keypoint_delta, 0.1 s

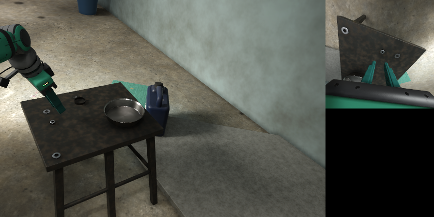R -277 559 726, 26 92 27, -71 0 70, 32. Camera 1054, 9 58 81, 99 -15 0

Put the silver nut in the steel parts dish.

R486518489497500503494500499
